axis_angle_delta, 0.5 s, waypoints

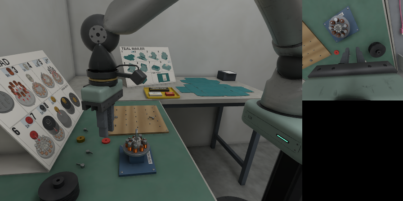R 640 94 911, -1 0 -100, 37 93 0, 20. Base. Camera 589 476 1133, -14 -93 -35, -99 14 4

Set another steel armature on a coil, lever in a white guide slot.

position: 6.7 0.6 -6.3; rotation: 0.02 -0.09 -1.00 1.8
